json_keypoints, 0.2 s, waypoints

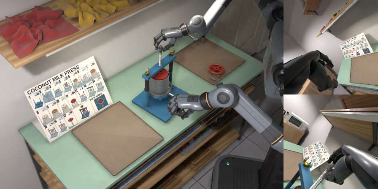R 637 -113 1148, 46 14 -88, 84 25 48, 27, tips 16 24 124, 25 68 125, 6 66 124, -13 40 61. L 489 398 1233, 34 0 -94, -94 0 -34, 24, tips 17 -18 124, 26 -74 125, 6 -44 75, -13 -40 66. Base. Camera 430 1316 2236, 15 -70 -70, -98 -21 0
{"right": {"points": [582.2, -129.9, 1253.1, 617.1, -118.8, 1136.4, 656.7, -106.9, 1158.9], "thumb": [15.7, 23.8, 123.8], "index": [25.5, 68.5, 125.3], "middle": [5.6, 66.0, 124.3], "ring": [-13.2, 40.0, 60.6]}, "left": {"points": [448.1, 397.8, 1345.6, 468.2, 397.7, 1225.2, 509.6, 397.5, 1240.2], "thumb": [16.7, -18.4, 123.6], "index": [26.0, -73.9, 124.8], "middle": [5.6, -43.9, 74.9], "ring": [-13.1, -40.4, 66.4]}, "base": [0.0, 0.0, 0.000]}

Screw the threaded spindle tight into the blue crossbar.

{"right": {"points": [594.7, -148.9, 1252.5, 622.2, -125.4, 1135.7, 654.3, -99.5, 1157.9], "thumb": [16.5, 24.5, 123.7], "index": [25.4, 68.3, 124.3], "middle": [5.6, 66.8, 124.3], "ring": [-13.3, 39.7, 65.0]}, "left": {"points": [448.8, 399.0, 1345.0, 468.5, 398.9, 1224.6, 510.4, 398.7, 1239.6], "thumb": [16.8, -17.8, 123.6], "index": [25.4, -73.5, 124.8], "middle": [5.6, -43.9, 75.0], "ring": [-13.2, -40.4, 66.5]}}
